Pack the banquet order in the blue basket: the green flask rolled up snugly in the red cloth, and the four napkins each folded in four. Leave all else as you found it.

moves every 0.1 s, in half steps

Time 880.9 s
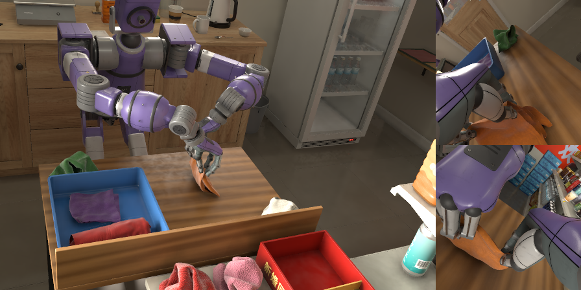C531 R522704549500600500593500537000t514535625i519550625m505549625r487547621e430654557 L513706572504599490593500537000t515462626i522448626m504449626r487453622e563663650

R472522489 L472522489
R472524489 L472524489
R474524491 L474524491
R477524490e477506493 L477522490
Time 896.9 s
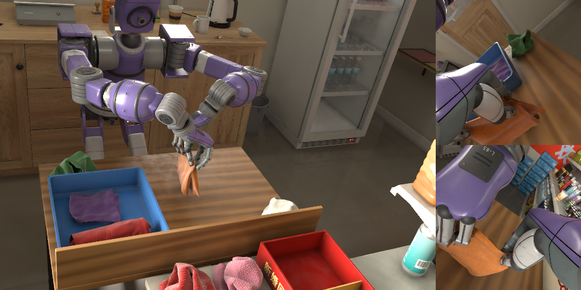C531 R514689536500600500593500537000t514535625i519550625m505549625r487547621e427648556 L505694559504599490593500538000t516459623i521443625m504444625r487449622e559659634

hold
L500502500
hold
hold
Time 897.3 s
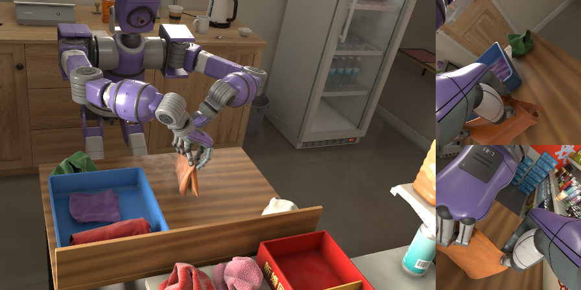C531 R514689536500600500593500537000t514535625i519550625m505549625r487547621e427648556 L505695559504599490593500538000t516459623i521443625m504444625r487449622e559659634

hold
hold
hold
hold
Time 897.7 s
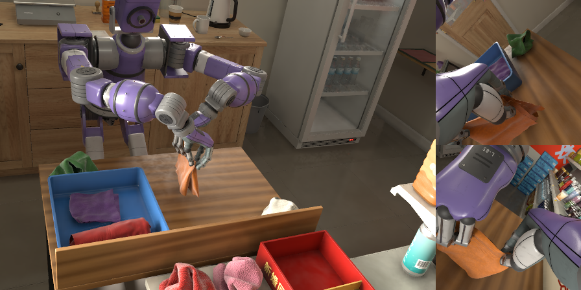C531 R514689536500600500593500537000t514535625i519550625m505549625r487547621e427648556 L505695559504599490593500538000t516459623i521443625m504444625r487449622e559659634

hold
hold
hold
hold
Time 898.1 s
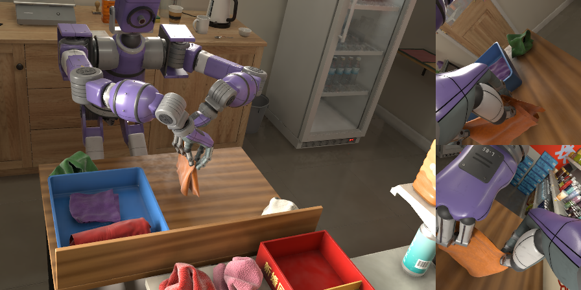C531 R514689536500600500593500537000t514535625i519550625m505549625r487547621e427648556 L505695559504599490593500538000t516459623i521443625m504444625r487449622e559659634

hold
hold
hold
hold
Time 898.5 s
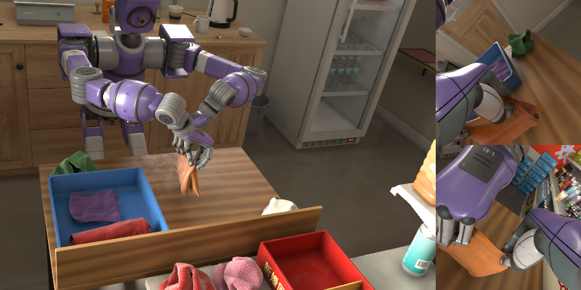C531 R514689536500600500593500537000t514535625i519550625m505549625r487547621e427648556 L505695559504599490593500538000t516459623i521443625m504444625r487449622e559659634

hold
R487500478e497494500 L489500480
R474502456498500499500 L476500458
R465502446 L464500447
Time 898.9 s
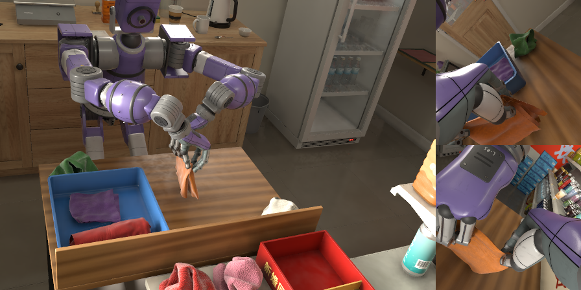C531 R511690530500600500593500537000t514535625i519550625m505549625r487547621e427647556 L501695554504599490593500537000t516459623i521443625m504444625r487449622e557659630

R464502450 L464500450
R464498459 L463500457
R463500463497500500500 L462500462e471494457
R458502466 L458502466e472494459
